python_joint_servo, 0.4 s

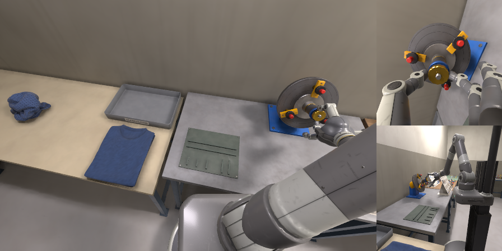R joints 66 23 3 130 97 59 3, 483 -412 1116, 89 -19 -42, -44 -7 -90, 44, tips 0 -36 176, 30 100 174, 0 31 177, -30 97 176. Torso joints 834. Base. Head 0 54. Camera 14 157 1694, 59 0 -81, 0 -100 0
arm.servo_j([1.160, 0.396, 0.047, 2.267, 1.691, 1.027, 0.047])
arm.gripper.move(0.044)
arm.move_thumb(0.000, -0.036, 0.176)
arm.move_index(0.030, 0.100, 0.174)
arm.move_middle(0.000, 0.031, 0.177)
arm.move_ring(-0.030, 0.097, 0.176)
torso.move(0.834)
base.move(0.000, 0.000, 0.000)
head.move(-0.001, 0.940)

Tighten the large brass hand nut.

arm.servo_j([1.172, 0.397, 0.060, 2.266, 1.692, 1.018, 0.836])
arm.gripper.move(0.029)
arm.move_thumb(0.000, -0.027, 0.174)
arm.move_index(0.030, 0.095, 0.176)
arm.move_middle(0.000, 0.022, 0.175)
arm.move_ring(-0.030, 0.095, 0.176)
